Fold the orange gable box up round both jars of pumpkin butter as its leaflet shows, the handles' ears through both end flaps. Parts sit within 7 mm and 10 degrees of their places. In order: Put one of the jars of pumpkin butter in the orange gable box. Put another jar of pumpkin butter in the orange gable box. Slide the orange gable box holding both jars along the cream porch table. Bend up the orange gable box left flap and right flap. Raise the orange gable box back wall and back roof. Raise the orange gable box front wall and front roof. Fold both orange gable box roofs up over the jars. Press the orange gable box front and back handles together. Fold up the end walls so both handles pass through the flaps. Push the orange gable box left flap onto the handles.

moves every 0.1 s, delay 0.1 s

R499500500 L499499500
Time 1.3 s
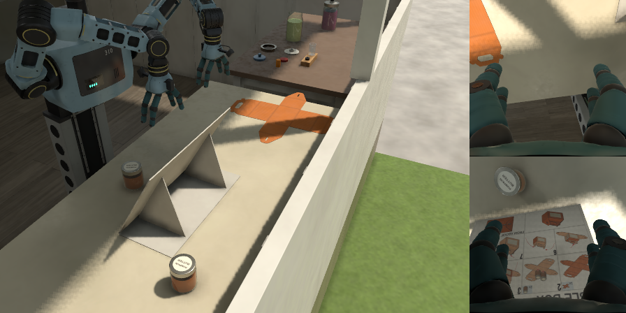C535 R446660537500600500559500581112t519434631i519566631m481566631r481434631e377582513 L482664614500600500442500419111t519566631i519434631m481434631r481566631e448596681

B501497505
B505488519
B510477537
B514467553
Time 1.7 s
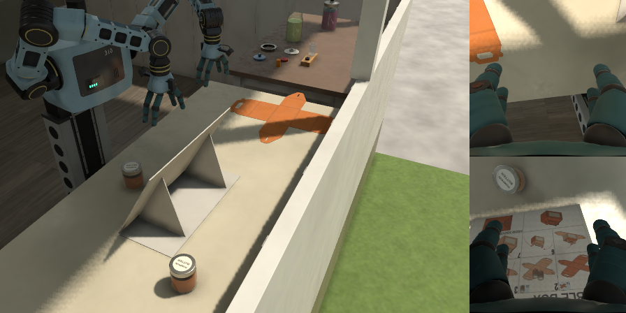C535 R447660538499600500556500583112t519434631i519566631m481566631r481434631e378582511 L481664615500600500444500417111t519566631i519434631m481434631r481566631e446596681

B517461563
L498500499 B518459567
B517461563
B514467553
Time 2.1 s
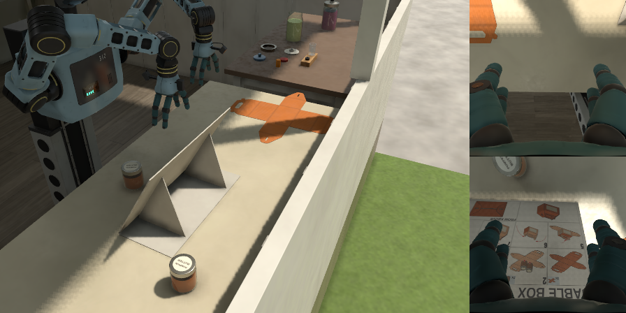C535 R453660536500600500540500592112t519434631i519566631m481566631r481434631e390582499 L472664618500600500460500408111t519566631i519434631m481434631r481566631e428596677

B510477538
B505488520
hold
hold
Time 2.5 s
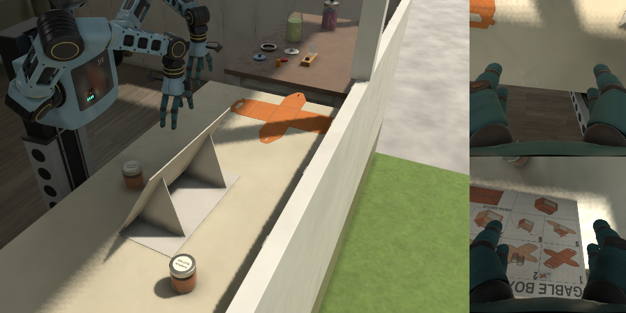C535 R457660535499600500531500595112t519434631i519566631m481566631r481434631e399582491 L468664619500600500469500405111t519566631i519434631m481434631r481566631e416596673

R498499501
hold
hold
hold
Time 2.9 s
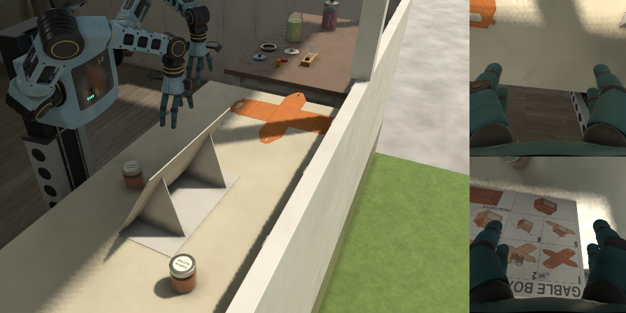C535 R457660536500600500532500595112t519434631i519566631m481566631r481434631e399582491 L468664619500600500469500405111t519566631i519434631m481434631r481566631e416596673

hold
hold
L499500500500499500500
L498500502498495500500
L497501505495490501500e495515512
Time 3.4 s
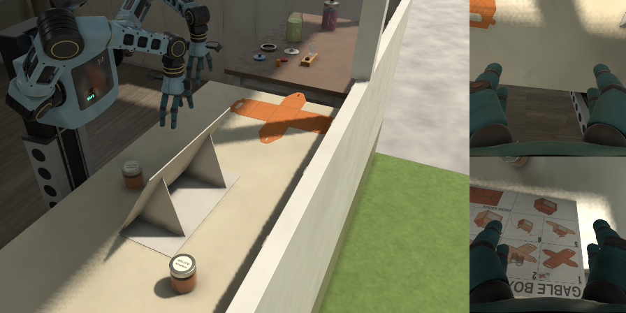C535 R457660536500600500532500595112t519434631i519566631m481566631r481434631e399582491 L468664620500600500469500405111t519566631i519434631m481434631r481566631e416596673

L494502507492484503500e493526519
L492505505489479505500e494538524
L491508500487475507500e497547524
L489511491486474510500e503556522
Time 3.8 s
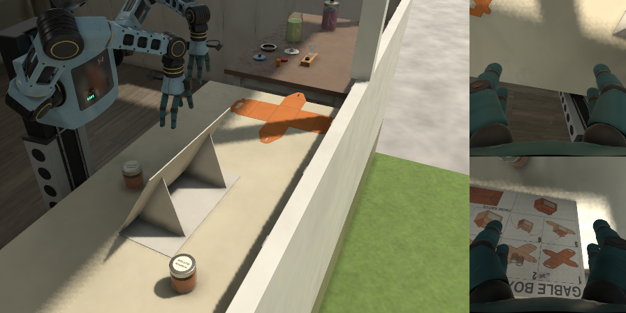C535 R457660536500600500532500595112t519434631i519566631m481566631r481434631e399582491 L467665621498600491485491402111t519566631i519434631m481434631r481566631e414603679

L487513480486475513500e512562516
L485513467488479516500e525566508
L483511456491484517500e536564497
Re500500500 L481507447496490516500e547557485
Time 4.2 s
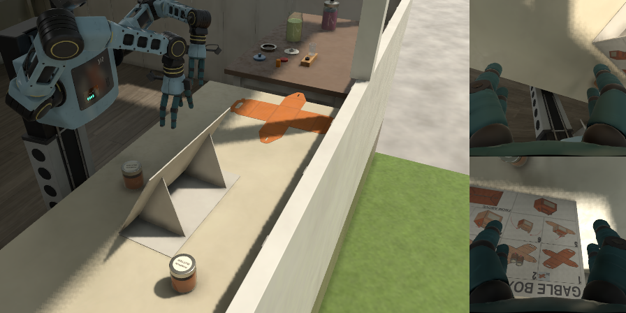C535 R457660536500600500531500595112t519434631i519566631m481566631r481434631e399582491 L463669616490596473516475405111t519566631i519434631m481434631r481566631e416623685

L479503444501494513500e554545473
L477499444506498510500e556529466
L476497450511500506500e555513460
L478496458514501501500e549501459
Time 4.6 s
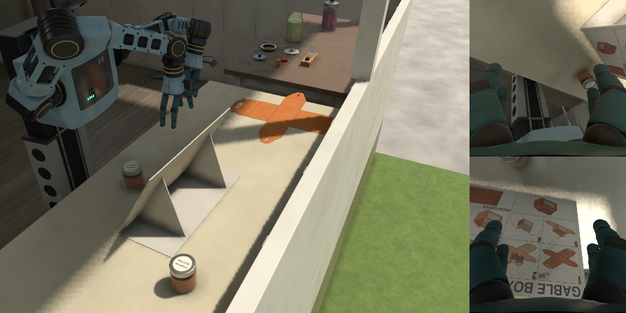C535 R457660536500600500532500595112t519434631i519566631m481566631r481434631e399582491 L457671598476592470530478407111t519566631i519434631m481434631r481566631e433640678

L480495468515501498500e541492461
L484495476514501496500e533487464
L488497484512500495500e523485473
L493498490508500496500
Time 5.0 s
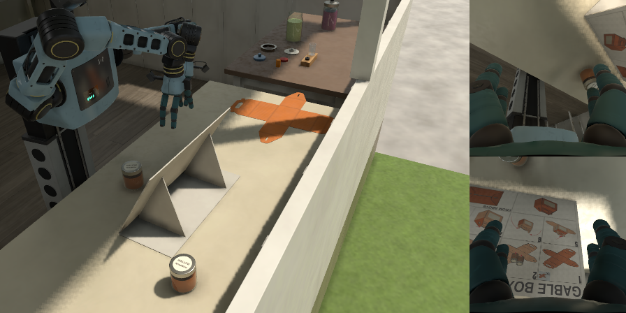C535 R457660536500600500532500595112t519434631i519566631m481566631r481434631e399582491 L450670586476596487529494404111t519566631i519434631m481434631r481566631e448639665

L496498495504500497500
hold
hold
hold
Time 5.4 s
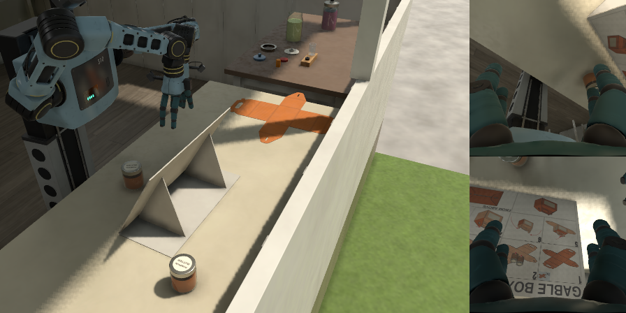C535 R457660536500600500532500595112t519434631i519566631m481566631r481434631e399582491 L449669584480598494528500404111t519566631i519434631m481434631r481566631e452636660

hold
hold
L498500500
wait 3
R500489489500498499500t500508500i500492500m500492500r500508500 L495500493500498500500t500492500i500508500m500508500r500492500
R501479476501496498500t500506502i500495502m500495502r500505502 L491501485500497500500t500494502i500505502m500505502r500495502
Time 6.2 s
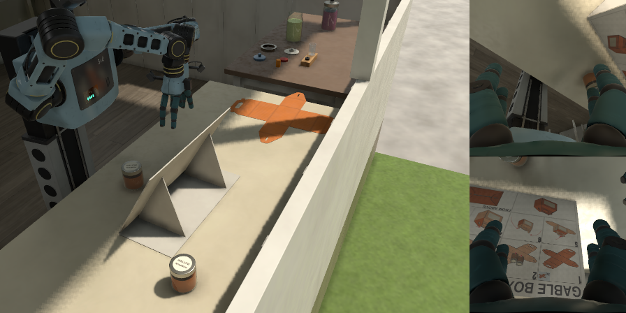C535 R457660536500600500531500595112t519434631i519565631m481565631r481435631e399582491 L448669584480598494528500404111t519566631i519434631m481434631r481566631e452636660

R504468462502494497500t500511503i500482504m500482504r500518504 L486502476499495500500t500489503i500518504m500518504r500482504
R506465452502492497500t500503499i500497499m500497499r500503499 L483503470499493501500t500497499i500503499m500503499r500497499
R510464446502491496500t500500498i500501498m500501498r500499498e485510462 L481504468498492501500t500500498i500500498m500500498r500500498
R513467443502490496500t500499498i500503497m500503497r500497497e488514463 L481505467498491501500t500501498i500497497m500497497r500503497
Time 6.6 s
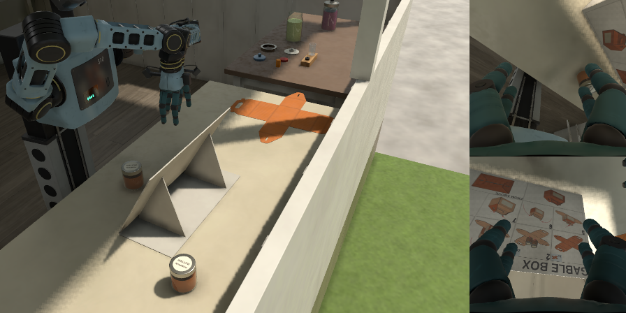C535 R459650523503600503524497597094t519444633i519554633m481554633r481446633e394582484 L444670576480598492534499406094t519556632i519445633m481445633r481555633e455636655

R515472441502489496500t500502500i500499499m500499499r500501499 L481506466498491501500t500498500i500501499m500501499r500499499
R517477439502488495500t500508501i500489502m500489502r500511502 L480506465498490502500t500490501i500514502m500514502r500486502
R518482438501487494500t500518502i500474502m500474502r500526502 L480507465497489502500t500498500i500502500m500502500r500498500
R519487437501486493500t500502500i500495500m500495500r500504500 L480507465496489502500t500493501i500511501m500511501r500489501
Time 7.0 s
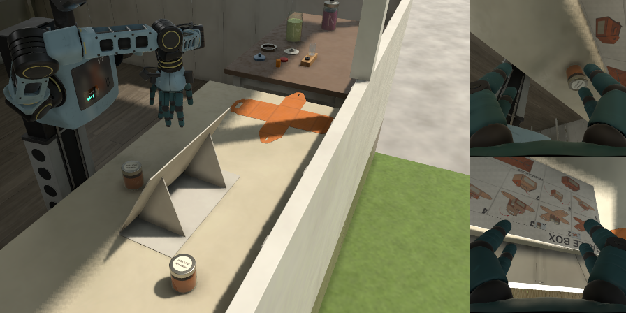C535 R464640503508599507511492599087t519448632i519551633m481551633r481449633e390586472 L438672564480597488545498411086t519552632i519449632m481449632r481551632e460637645

R519493437501486493500t500494499i500508498m500508498r500492498e500524475 L480508465496488502500t500503499i500495499m500495499r500504499
R520498436501486493500 L480509466497488502500
R520504436501486493500 L481510466497487503500i500494499m500494499r500506499
R519510436501485492500r500497499 L481511467497488503500
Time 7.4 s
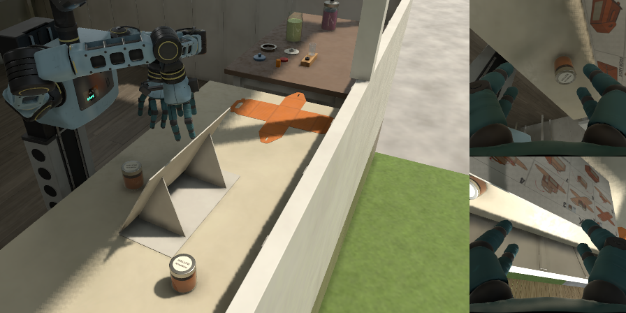C535 R471638482514598511494490599090t519446632i519552632m481552632r481447632e389594463 L431675552480596482557497418090t519553631i519447632m481447632r481552632e463638635

R517516438500485491500 L482511468496488503500e503503475
R515522439500485491500 L482512470496488503500
R512528441500486491500 L483512472496487503500
R510533442500486491500 L485513474497487504500
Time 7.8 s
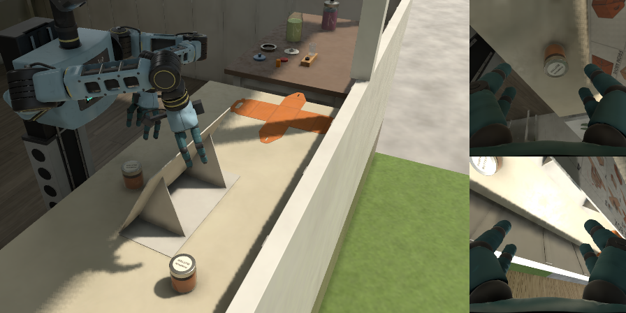C535 R477643461521597516475489596093t519446632i519555631m481555631r481446631e391602458 L425679541479595476568496427092t519554631i519446631m481446631r481554631e464639625

R506539446499487491500 L487514476497488504500
R502544449499487491500 L488515478497489503500
R497548454498488492500 L489515482497490503500
R493551458499489492500 L490515485497491503500
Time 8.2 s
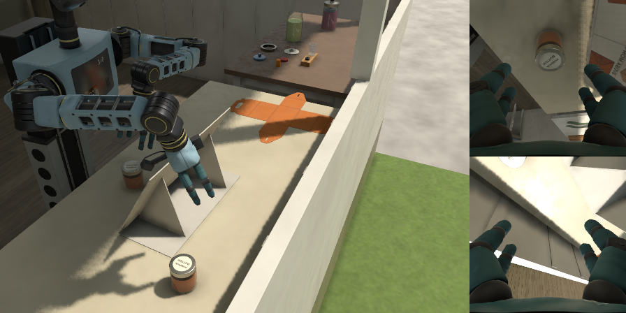C535 R480656443527594520459492591093t519446632i519555631m481555631r481446631e392611454 L421684532479593471577498437092t519554631i519446631m481446631r481554631e464642618

R489554463499491493500 L492515488497492503500
R486557468499492494500 L494515491498492503500
R482557472498493494500 L495515493498493502500
R480555476498493495500 L497514496499494502500
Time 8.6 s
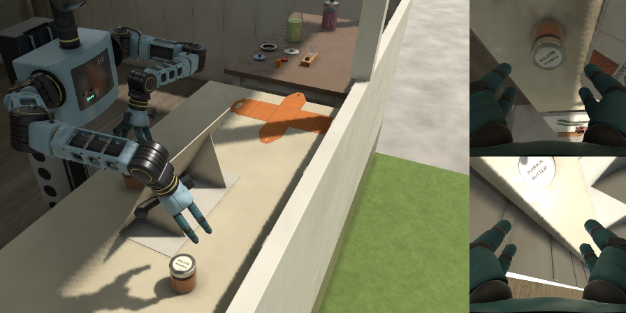C535 R476675430532592523449496586093t519446632i519555631m481555631r481446631e389621449 L418689528479592467583499445092t519554631i519446631m481446631r481554631e463646615

R479550481499495496500 L497512498499496502500
R481542486499496497500 L498510500499497501500
R487527492 L499507501499498501500
R493513498
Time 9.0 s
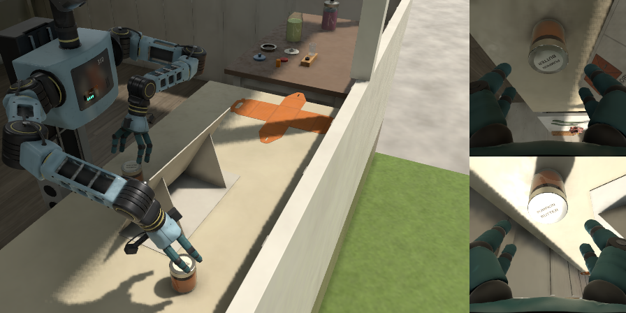C535 R470692423534591524443500582093t519446632i519555631m481555631r481446631e384629445 L418693526479591465586500449092t519554631i519446631m481446631r481554631e463648615

R497503501
hold
hold
hold
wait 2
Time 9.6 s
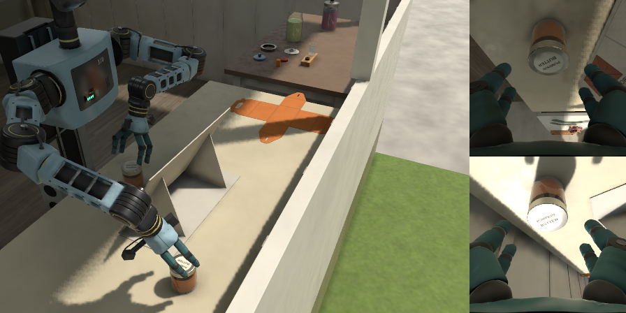C535 R469694423535591524443500582093t519446632i519555631m481555631r481446631e383630445 L418694527478591464586501450092t519554631i519446631m481446631r481554631e463649615

R499498502 L500499502
hold
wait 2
R500508502e504501501 L499509500
R501517502r500501500e506504502 L499518499t500499500
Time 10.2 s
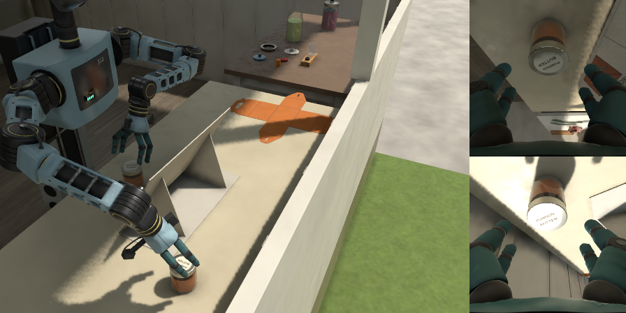C535 R469693423535591524443500582093t519446632i519555631m481555631r481446631e382630445 L418694527478591464586501450092t519554631i519446631m481446631r481554631e463649615

R501525502t500503500i500494501m500494501r500507501 L498526498t500495501i500506501m500506501r500494501
R501528502i500496500m500496500r500505500 L499529498t500495500i500504500m500504500r500496500
R501530502t500503500i500496500m500496500r500505500 L499530499t500495500
R500530502t500503499i500497499m500497499r500504499 L499530500t500496499i500503499m500503499r500497499
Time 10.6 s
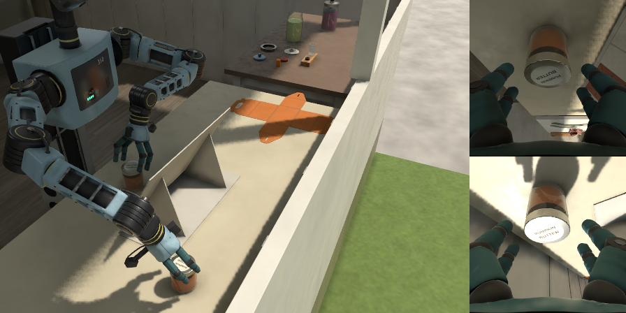C535 R469702423535591524443500582087t519448632i519551632m481551632r481451631e384632445 L418702526478591464586501450084t519550631i519449632m481449632r481550632e462652615

R500526501t500503500i500497500m500497500r500503500 L499527501t500497500m500503500r500497500
R500521501t500504500i500496500m500496500 L499522501i500504500m500504500r500496500
R499513501i500496500m500496500r500505500 L499514501t500495500i500505500m500505500r500495500
R499507501t500508500i500487500m500487500r500514500 Lt500499500i500502500m500502500r500498500
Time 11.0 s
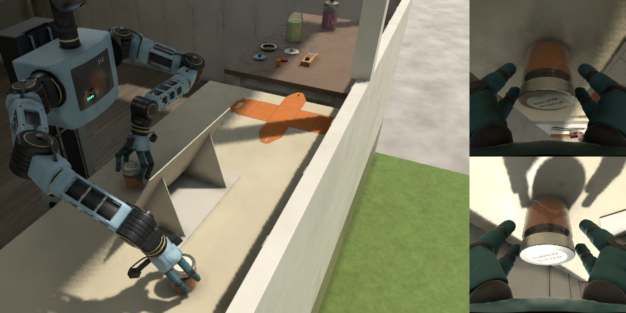C535 R470711423535591524443500582079t519452631i519547631m481547631r481454631e387637446 L417711526478591464586501449077t519546631i519453631m481453631r481547631e460657615

Rt500502500i500496500m500496500r500504500
Rt500509499i500488499m500488499r500512499 Lt500495500i500505500m500504500r500496500
Rt500504500i500496500m500496500r500500499 Lt500495500
Rt500505500i500495500m500495500r500499500 Lt500495500m500504500r500496500
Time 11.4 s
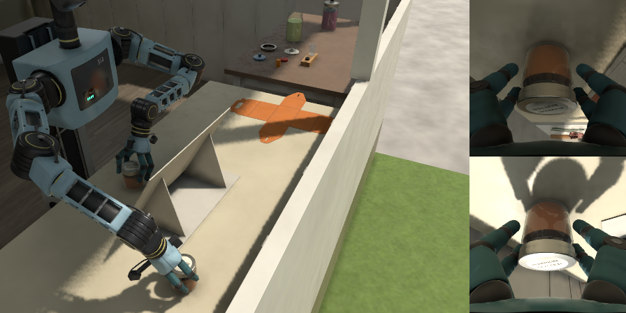C535 R469712423535591524443500582062t519459631i519538631m481538631r481463631e387638446 L417712526478591464586501450069t519542631i519456631m481456631r481544631e460658615

Rt500505500i500499500m500501500 Lt500495500i500505500m500504500r500496500
Rt500505500i500500499 Lt500495500i500505500m500504500r500496500
Rt500505500i500501500m500501500 Lt500495500i500505500m500505500r500495500
Rt500506499i500489499m500489499r500510499 Lt500499500i500505500m500504500r500495500
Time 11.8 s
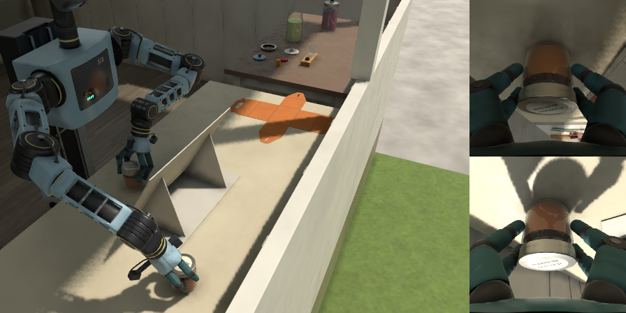C535 R469712423535591524443500582056t519464631i519537631m481538631r481461631e387638446 L417712526478591464586501450058t519536631i519462631m481460631r481539631e460658615

Rt500515497i500474495m500474495r500526496 Lt500501500i500501500m500505500r500495500
Rt500524494i500461487m500461488r500537489 Lm500505500r500495500
Rt500525493i500461486m500462487r500538488 Lt500495499i500506499m500506499r500494499
Lt500485498i500522496m500521496r500479496
Lt500476494i500535489m500534489r500465489
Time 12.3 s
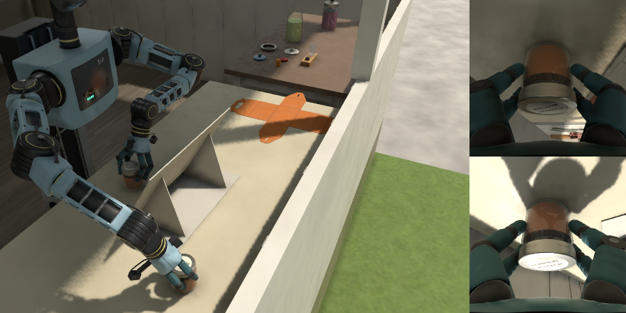C535 R469712423535591524443500582051t519467630i519534631m481535631r481464631e387638446 L417712526478591464586501450056t519536631i519463631m481464631r481535631e460658615

R499497501 L499498502t500474493i500539487m500539486r500461486
R497487499 L499491502m500538487
R493475496 L500481503
R484460493 L502468505
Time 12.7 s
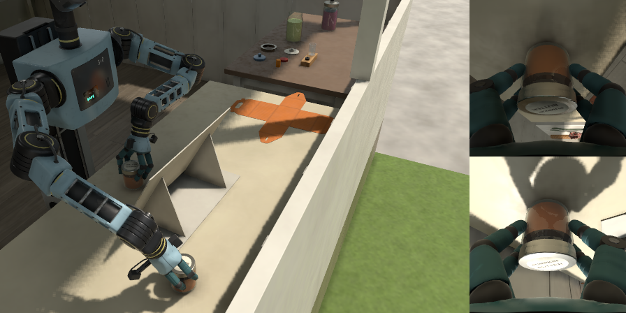C535 R469710423535591524443500582051t519467630i519534631m481535631r481465631e387637446 L417711526478591464586501450052t519534630i519465631m481465631r481534631e460658615

R474450491 L505459508
R463446492500497500500 L508456512500499500500e507477511
R455448496500494500500 L512458515e506477515
R447455501500491501500 L516463520500498500500e505478523
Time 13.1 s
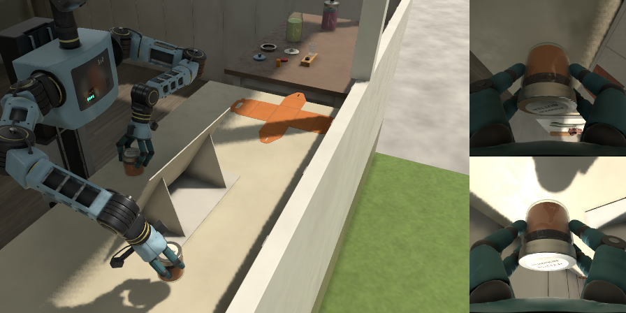C535 R460695420535591524442501582051t519467630i519534631m481535631r481465631e377631443 L419698528479591464587500450052t519533630i519465631m481465631r481534631e462652617

R442461507500489501500 L519468523
R439468514500488501500 L521473527500498500500
R438473520500487501500 L524477529500498500500
R439479527500487501500 L526482532500497500500
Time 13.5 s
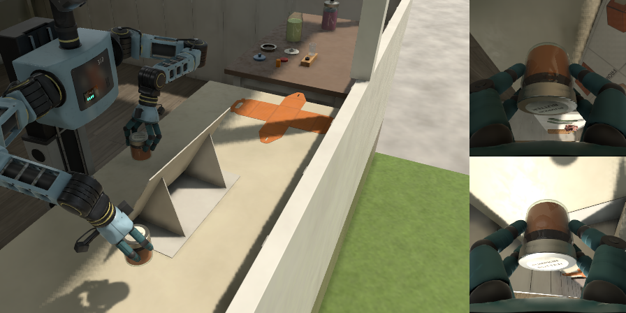C535 R441683422531591527433501574051t519467630i519534631m481535631r481465631e358630440 L426688536480591463588500452052t519533630i519465631m481465631r481534631e463646626

R442484535501486501500 L528485534
R447488544501486501500 L530488536500497500500
R454491551501486501500e460527514 L530491537
R462495558501487501500 L531493536500497499500
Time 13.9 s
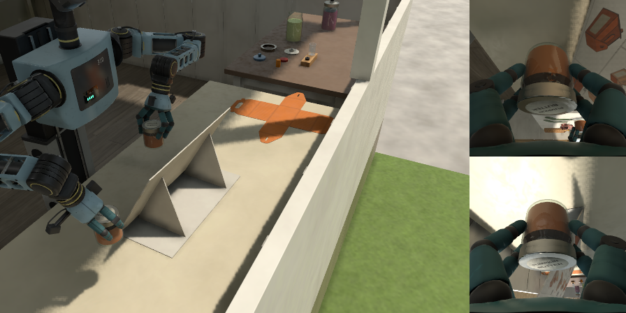C535 R422678434527591531423501563051t519467630i519534631m481535631r481465631e339637443 L436683546481591462589500455052t519533630i519465631m481465631r481534631e461643640

R472497563501487501500 L530495536
R483500567502488500500 L529496534501498500500
R492501569502489500500 L527498532501498500500
R501501570502491500500e502500499 L524499529
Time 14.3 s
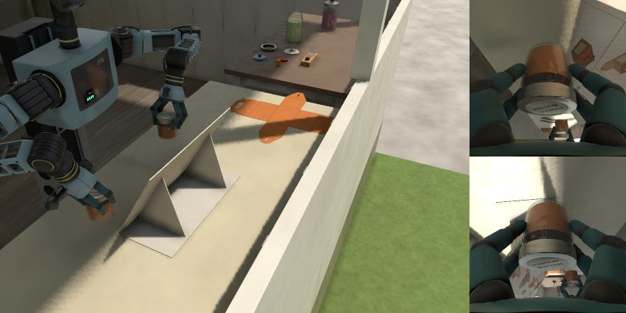C535 R414677455522591534415501552051t519467630i519534631m481535631r481465631e329644447 L446682558482591462590500457052t519533630i519465631m481465631r481534631e456642653

R508501569502492500500e512494494 L522499527500498500500
R514502567502494500500e521486489 L519499524
R518502564502495500500e530480487 L518499522
R519502558501496500500 L515499518
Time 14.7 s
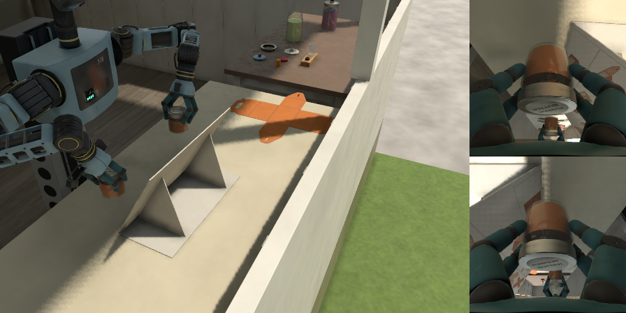C535 R417678477519591537410501545051t519467630i519534631m481535631r481465631e331643446 L453682566482591462591500458052t519533630i519465631m481465631r481534631e451641662

R518500549501497500500 L512499514
R512500532 L506499509
L502499505
R500499506501499499500
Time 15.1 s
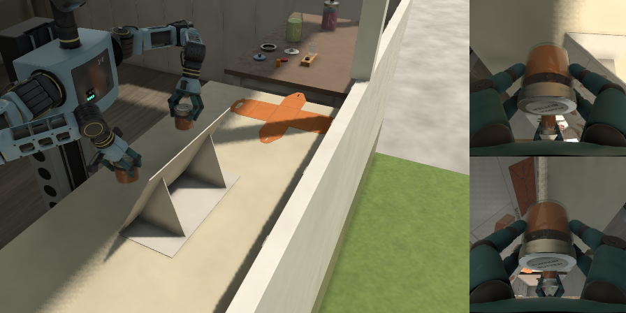C535 R423679492517591538409500542051t519467630i519534631m481535631r481465631e343635442 L458682571482591462591501458052t519533630i519465631m481465631r481534631e448641665

L499498501500499499500
hold
hold
L499499500500500500500
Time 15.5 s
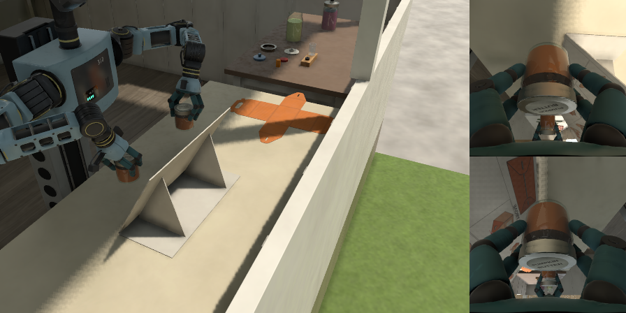C535 R423679493517591538409500541051t519467630i519534631m481535631r481465631e344635442 L458682571483591462591500459052t519533630i519465631m481465631r481534631e447641666

R499499500
hold
hold
hold
R499499500 L498499501
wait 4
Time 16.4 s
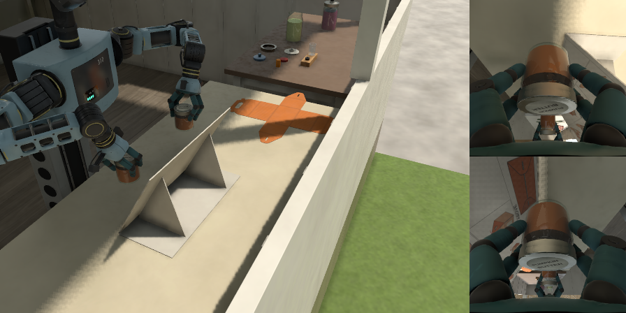C535 R423679493517591538409500541051t519467630i519534631m481535631r481465631e344635442 L457682571483591462591500459052t519533630i519465631m481465631r481534631e448641665

B501505500
B502513500
Rt499523494i501462486m501462486r501537487 B503524501
R500498503 B505533501
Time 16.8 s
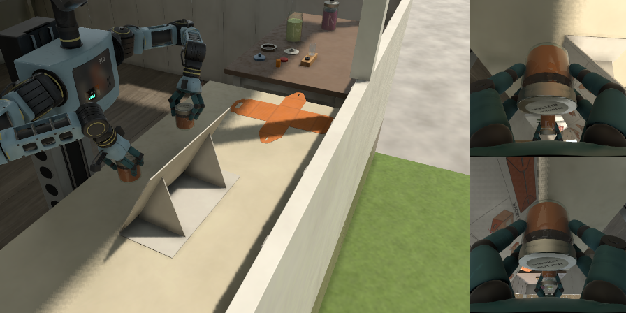C535 R424679495518590539409500541051t519467630i519534631m481535631r481465631e345635444 L459682573483591462591500459052t519533630i519465631m481465631r481534631e449641667

B507542501
Ri501462486m501462486r501537488 B508550501
B508557502
B509562502
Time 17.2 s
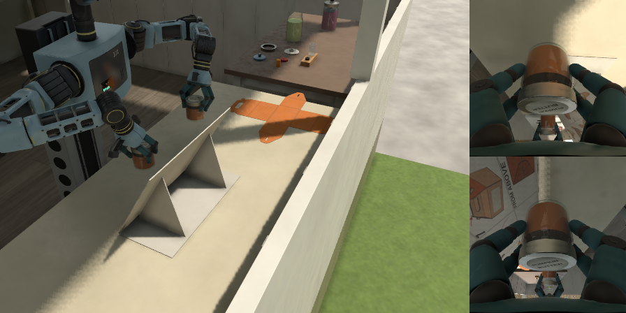C535 R433679512517591539409500541051t519467630i519534631m481535631r481465631e352635458 L467682590483591462591500459052t519533630i519465631m481465631r481534631e456641682

B510566502
B510569502
B510571502
B511571502
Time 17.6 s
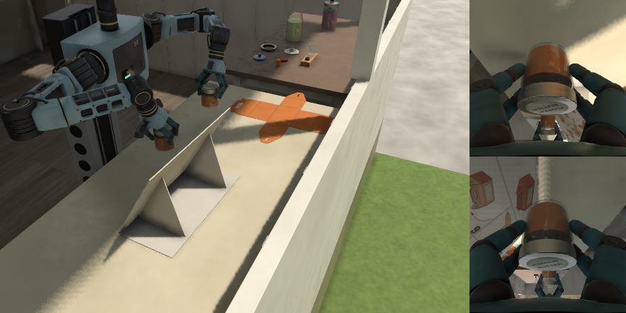C535 R446679538517591539408500540051t519467630i519534631m481535631r481465631e365635483 L480682616483591462592500460052t519533630i519465631m481465631r481534631e467641707

B511570502
B510567502
B509562502
B509556501
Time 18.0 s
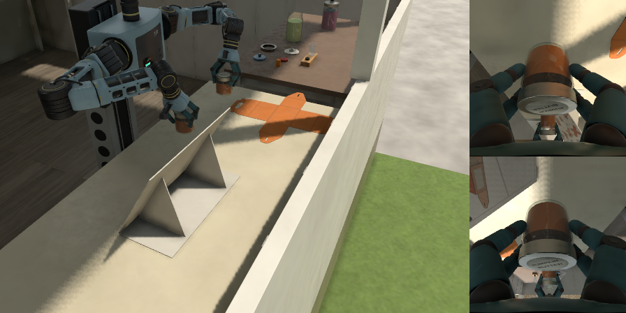C535 R459679564517591539408500540051t519467630i519534631m481535631r481465631e379635509 L493682643483591461592500461052t519533630i519465631m481465631r481534631e480641734

L498498499 B508550501
B506542501
Lt499476494i501538487m501538487r501463486 B505533501
Li501538487m501538487r501463486 B503524501
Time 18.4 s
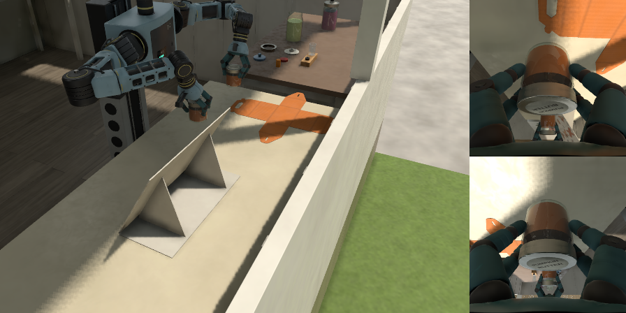C535 R469679582517591539408500539051t519467630i519534631m481535631r481465631e389635528 L501682661483591461592500461052t519533630i519465631m481465631r481534631e489641753

Li501538487m501538487r501463486 B502514501
Li501538487m501538487r501463486
Li501538487m501538487r501463486
Ri501462486m501462486r501537487 Li501538487m501538487r501463486
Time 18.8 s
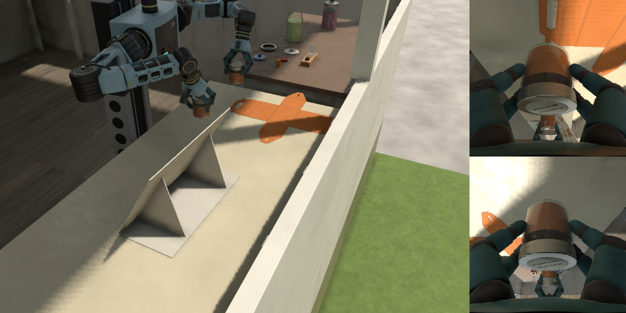C535 R471679587517591539408500539051t519467630i519534631m481535631r481465631e392635534 L503682666484591461592500461052t519534630i519465631m481465631r481534631e491641760

Ri501462486m501462486r501537487 Li501538487m501538487r501463486
Ri501462486m501462486r501537487 Li501538487m501538487r501463486
Ri501462486m501462486r501537487 Li501538487m501538487r501463486
Ri501462486m501462486r501537487 Li501538487m501538487r501463486
